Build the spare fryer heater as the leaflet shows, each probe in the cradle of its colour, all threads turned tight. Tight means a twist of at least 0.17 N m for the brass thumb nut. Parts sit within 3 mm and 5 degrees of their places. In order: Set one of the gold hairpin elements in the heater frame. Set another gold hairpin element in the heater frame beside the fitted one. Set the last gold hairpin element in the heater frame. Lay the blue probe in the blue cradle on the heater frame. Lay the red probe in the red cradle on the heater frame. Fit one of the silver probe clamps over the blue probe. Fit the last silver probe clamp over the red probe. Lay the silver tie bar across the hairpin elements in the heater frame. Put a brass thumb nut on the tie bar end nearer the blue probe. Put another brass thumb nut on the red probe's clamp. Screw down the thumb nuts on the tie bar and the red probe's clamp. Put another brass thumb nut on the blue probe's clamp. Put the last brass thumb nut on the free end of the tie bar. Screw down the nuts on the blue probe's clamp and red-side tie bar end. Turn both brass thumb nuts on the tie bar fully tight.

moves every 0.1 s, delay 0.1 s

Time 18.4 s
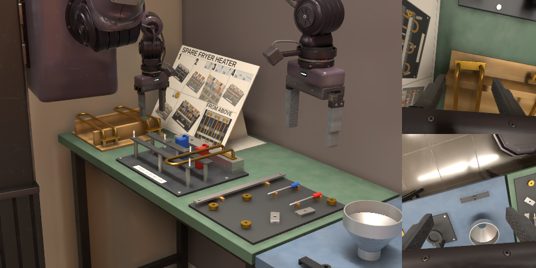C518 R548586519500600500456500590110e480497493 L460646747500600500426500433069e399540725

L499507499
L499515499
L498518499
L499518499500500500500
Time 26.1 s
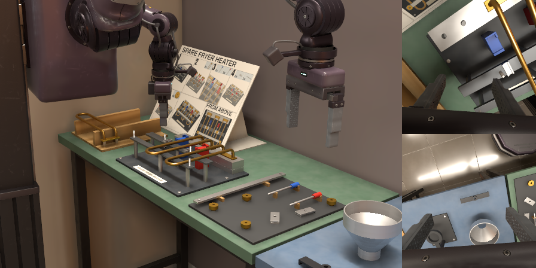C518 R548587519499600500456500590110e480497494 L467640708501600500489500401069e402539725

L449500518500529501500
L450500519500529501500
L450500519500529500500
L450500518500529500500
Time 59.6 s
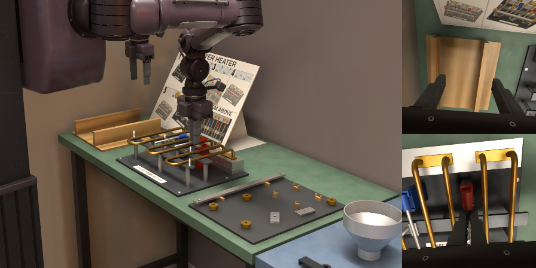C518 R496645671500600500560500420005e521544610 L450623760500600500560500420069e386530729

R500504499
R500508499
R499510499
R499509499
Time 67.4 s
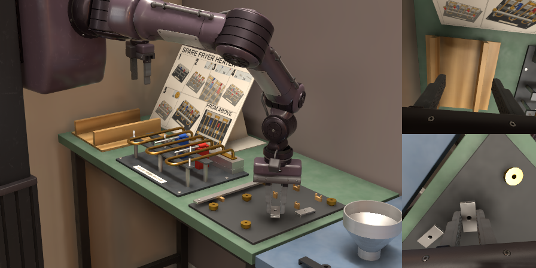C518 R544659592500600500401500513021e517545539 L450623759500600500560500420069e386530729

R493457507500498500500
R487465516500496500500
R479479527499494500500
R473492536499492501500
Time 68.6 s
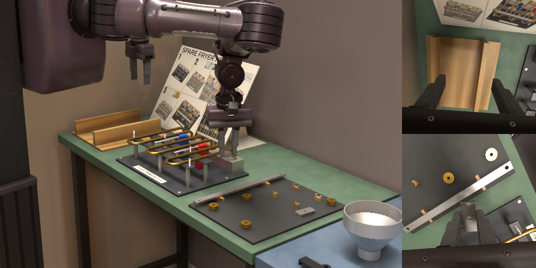C518 R515639632500600500402500482021e527544564 L450623759500600500560500420069e386530729

R468499542501491500500e500504552
R467499541501491501500e496497554
R468499541500490500500e492493556
R469499541500490500500e488496553
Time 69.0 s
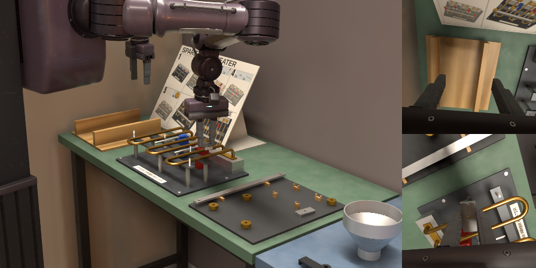C518 R501639651500600500405500468021e528544588 L450623759500600500560500420069e386530729

R469499540500491500500
R469499540501491500500
R469499540501490500500
R470499540500490500500
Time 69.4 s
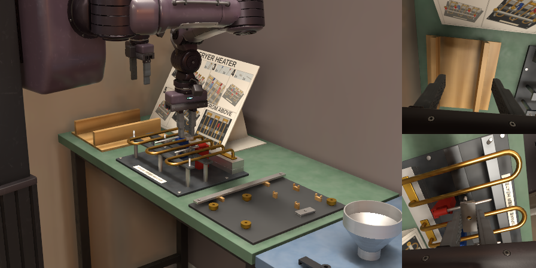C518 R488639670500600499411500454021e521544610 L450623760500600500560500420069e386530729

R471499538500491500500
R473501534501493500500e471494536
R482507522501495500500e477492526
R493511509e487499513
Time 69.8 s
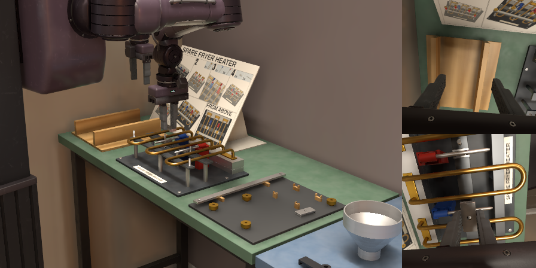C518 R475640688500600499418499442021e509543629 L450623760500600500560500420069e386530729

R499508501501499500500e496504503
hold
R500499498
hold
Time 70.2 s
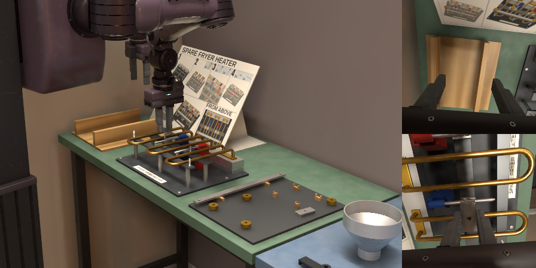C518 R473643690500600500420500440021e506543632 L450623759500600500560500420069e386530729

hold
hold
R501499498
R501500497
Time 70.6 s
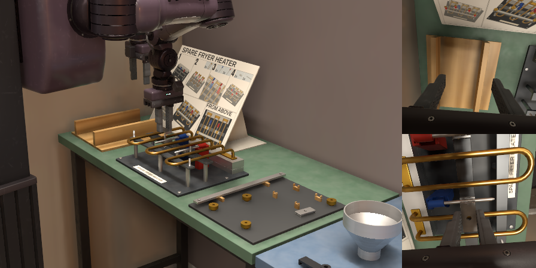C518 R473643691500600500420500440021e506543632 L450623760500600500560500420069e386530729

R501500497
hold
hold
hold
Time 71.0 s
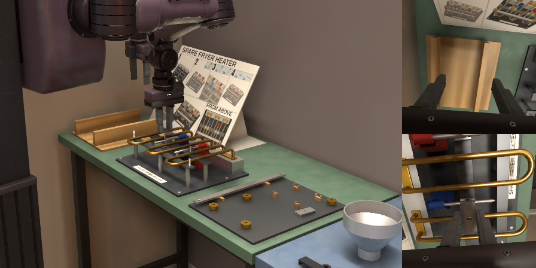C518 R473643690500600500420500440021e506543632 L450623760500600500560500420069e386530729

R500502499
R500506499
R500508498
R500508498
R500507499
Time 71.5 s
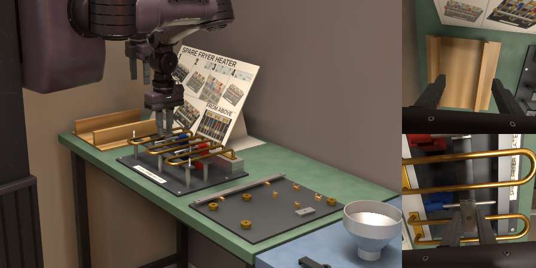C518 R473645690500600499420500440021e506545632 L450623760500600500560500420069e386530729

R499507499
R499504498
R500501498
hold
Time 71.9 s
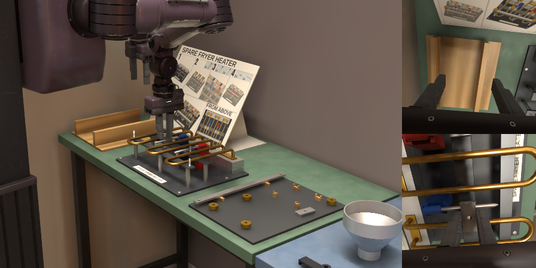C518 R473648690500600500420500440021e505547632 L450623760500600500560500420069e386530729

hold
R500501498500500500515
hold
hold
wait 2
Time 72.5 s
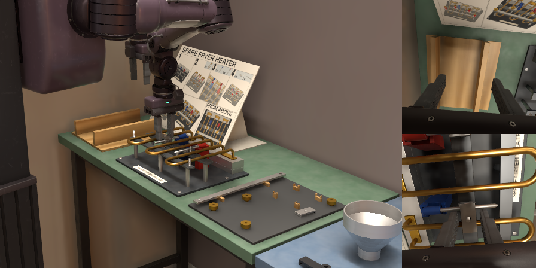C518 R473649690500600500420500440036e505547632 L450623760500600500560500420069e386530729

hold
R500492499
R500480499
R507477491500497500500
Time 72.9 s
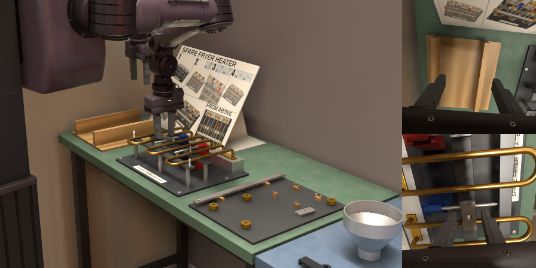C518 R473646690501600500420500440036e505546632 L450623760500600500560500420069e386530729

R520484479500491500500
R531492469500486500500e525487473
R536497463500484500500e526487467
R537499462500483500500e524490464
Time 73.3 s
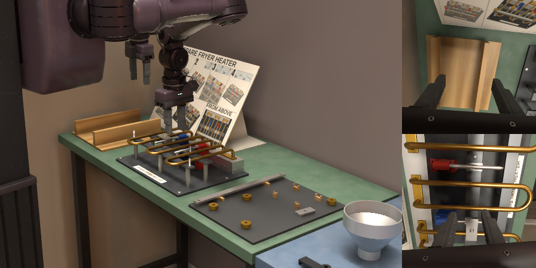C518 R483640680501600500430500428036e513540624 L450623760500600500560500420069e386530729

R537499463500483500500e521490463
R537500463500483500500e518490462
R537500462499483500500e515491462
R537500462499483500500e513492461
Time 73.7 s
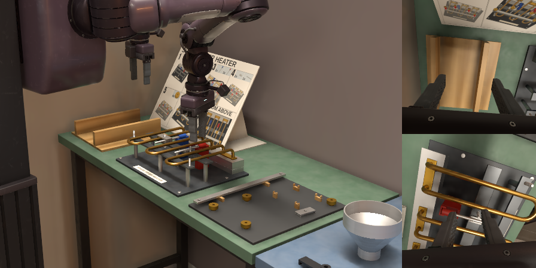C518 R500640664501600500452500412036e523535606 L450623760500600500560500420069e386530729

R537499462500483500500e510492460
R537500462500483500500e507494461
R537500462500483500500e505504459
R537499463500483500500e504509455
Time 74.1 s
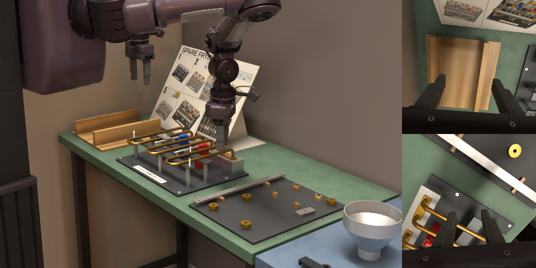C518 R516640647500600500476500403036e527532587 L450623759500600500560500420069e386530729

R537499463500483500500e501509458
R538500462500483499500e497508463
R537500462499483499500e496507466
R536498463499483500500
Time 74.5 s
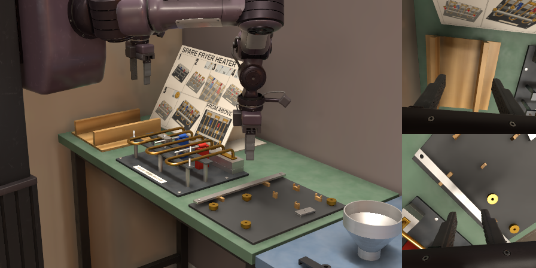C518 R533641630500600500502500400036e527535567 L450623759500600500560500420069e386530729

R537499464500483500500
R536501463500482499500
R536499463500482499500
R535500465500484499500
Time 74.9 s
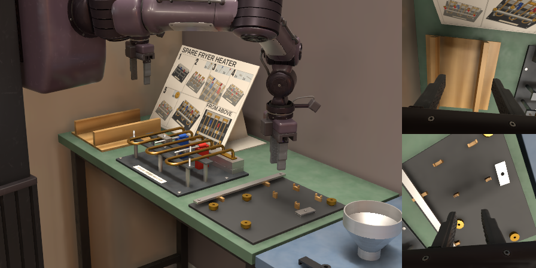C518 R550641614500600500529500404036e524537554 L450623759500600500560500420069e386530729

R532504468500485500500
R524514475500488500500
R515526484500492499500
R508530492500496499500e505514512
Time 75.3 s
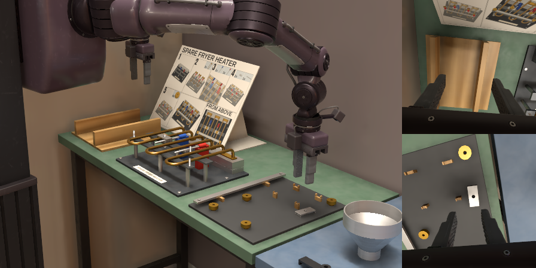C518 R563646601500600501548501412036e523538549 L450623759500600500560500420069e386530729

R502525497e503514510
R498515499e504511508
R498505501
hold
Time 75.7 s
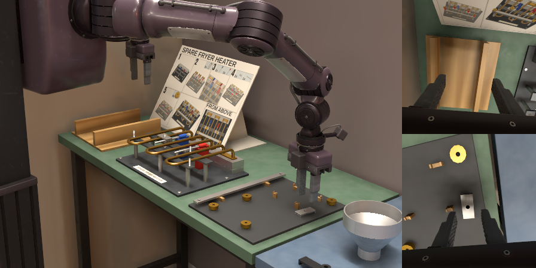C518 R564655600500600500549500413036e524543552 L450623759500600500560500420069e386530729

hold
hold
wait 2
R498498501
hold
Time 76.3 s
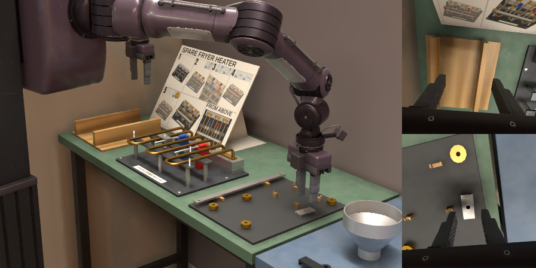C518 R564655600500600501549500413036e524543552 L450623759500600500560500420069e386530729

hold
hold
R498505500500499500491
R499510500
R499511499
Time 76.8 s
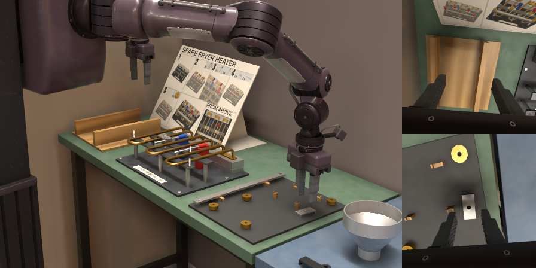C518 R564656600500600501550500413036e524543553 L450623759500600500560500420069e386530729

R499510500
R498506500
hold
hold
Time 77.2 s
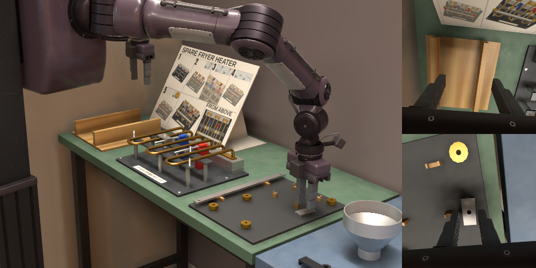C518 R564661600500600501550500414027e525545555 L450623759500600500560500420069e386530729

hold
hold
hold
R499503500
R500507500
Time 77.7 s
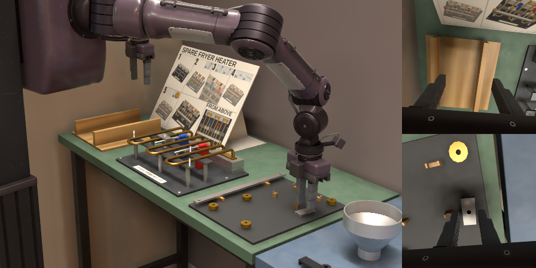C518 R564661600500600501550500413027e524545555 L450623759500600500560500420069e386530729

R499508500
R499506500
R499503500
hold
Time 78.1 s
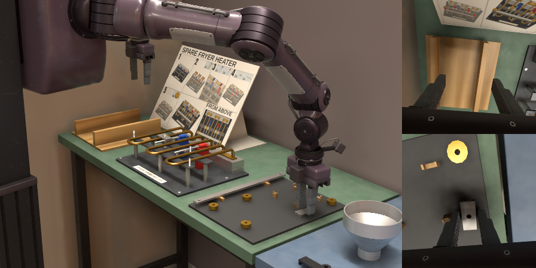C518 R564664600500600501550501413027e525547557 L450623759500600500560500420069e386530729

hold
hold
R499499500500500500473
hold
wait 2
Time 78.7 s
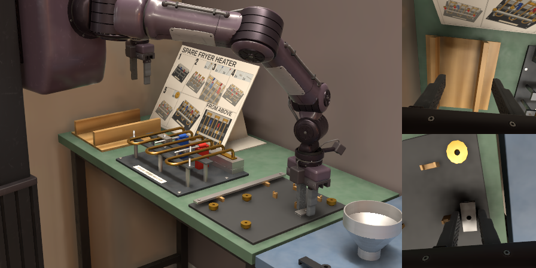C518 R564665600500600501550501413025e525547557 L450623759500600500560500420069e386530729

hold
hold
R499491499
R499479499
R498466500
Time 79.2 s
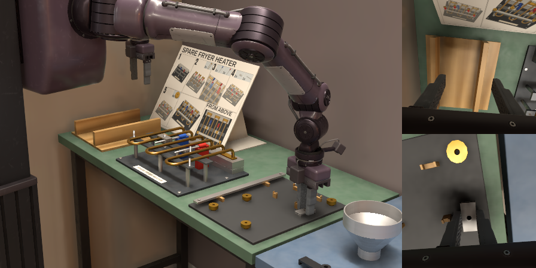C518 R564664600500600501550500413021e525546556 L450623759500600500560500420069e386530729

R498456500
R495455503499502500500
R488460509499506500500
R479472517500511500500
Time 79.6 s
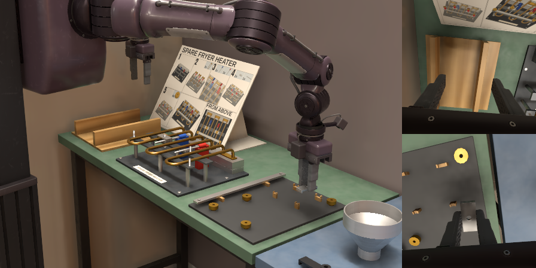C518 R564646601500600501549500413021e522541549 L450623759500600500560500420069e386530729

R471487525500516500500e504495508 Le504500499
R465496530500520501500
R461498534500522501500
R459499534500522500500
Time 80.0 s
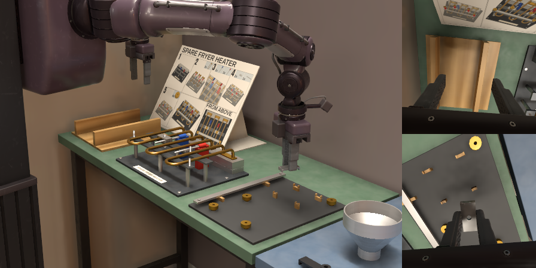C518 R552639611501600500528500404021e523539550 L450623759500600500560500420069e386530729

R459499534500522500500
R459499534500523500500
R459499534500523500500e508502533
R460499534500523500500e507501537
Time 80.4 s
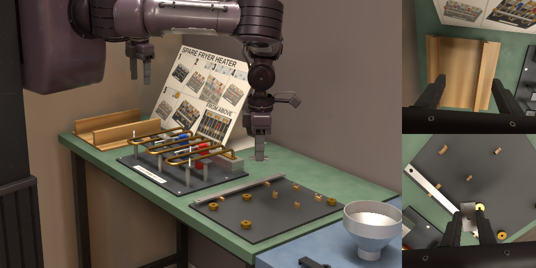C518 R535639627501600500493500400021e526540559 L450623759500600500560500420069e386530729

R460500534500523501500e505504538
R460500534501523501500e503505540
R460499534500523500500
R460498534500523500500
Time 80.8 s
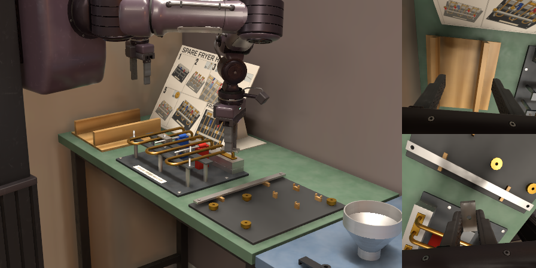C518 R517639643500600500459500409021e528542575 L450623759500600500560500420069e386530729

R460499534500523500500
R462500532500522500500e492500545
R465500529501520500500e489496544
R474503522501515500500
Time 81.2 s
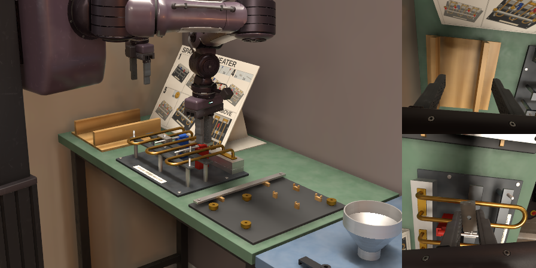C518 R500639658500600499430500428021e526544595 L450623759500600500560500420069e386530729

R485510511500508501500
R494510504500504500500
hold
R500500498501500500500
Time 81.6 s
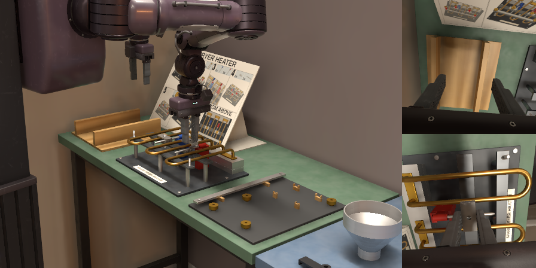C518 R492642665500600499420500440021e523546605 L450623760500600500560500420069e386529729

hold
hold
hold
hold
R501500499
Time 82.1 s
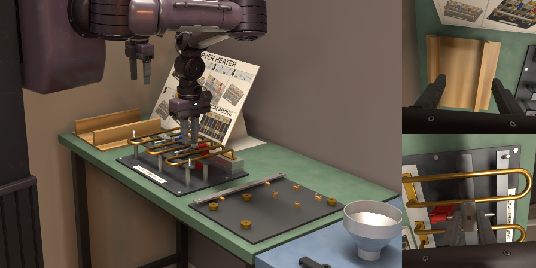C518 R492643665500600500420500440021e523546604 L450623760500600500560500420069e386529729

R501500498
hold
hold
hold
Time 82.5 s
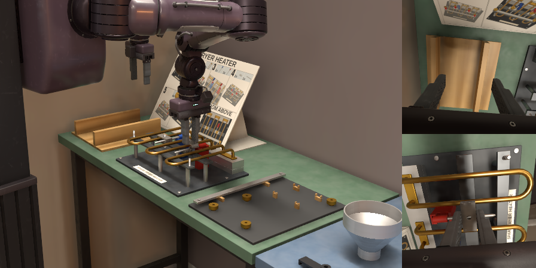C518 R492643665500600500420500440021e524546604 L450623760500600500560500420069e386529729

R500503499
R500506499
R500508499
R499508498
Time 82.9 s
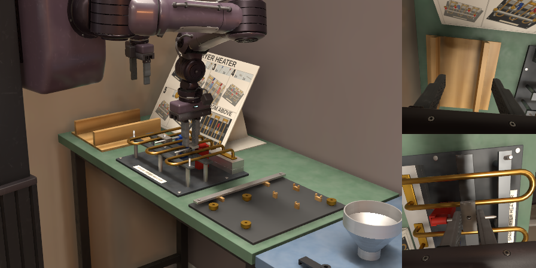C518 R493645665500600500420500440021e523547604 L450623760500600500560500420069e386529729

R499508498
R500507499
R500504499
hold
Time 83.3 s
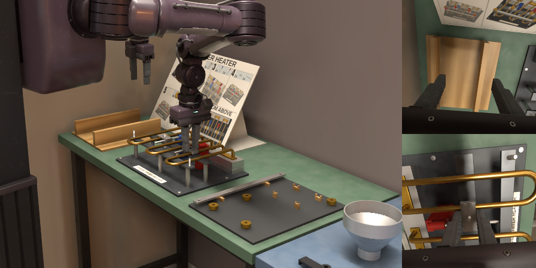C518 R493648665500600500420500440021e523549605 L450623759500600500560500420069e386529729

hold
R499502499500500500515
hold
hold
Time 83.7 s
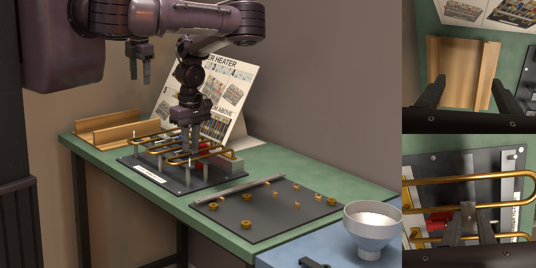C518 R493648665501600500420500440021e523549605 L450623759500600500560500420069e386529729

hold
R500500499
hold
R500497498
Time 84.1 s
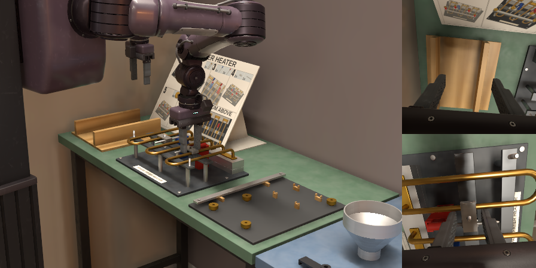C518 R493649665500600500420500440036e523549605 L450623760500600500560500420069e386529729

R499487498
R502477498500498500500
R514480495500489500500
R528488491500478500500
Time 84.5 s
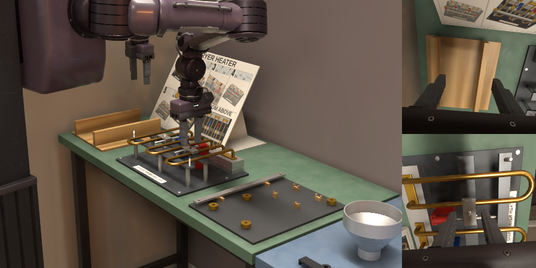C518 R494642664501600500422500437036e524547604 L450623760500600500560500420069e386529729

R540494488500468500500e507485482
R548498486500462500500e506485481
R550499485500460500500
R549499485500459500500
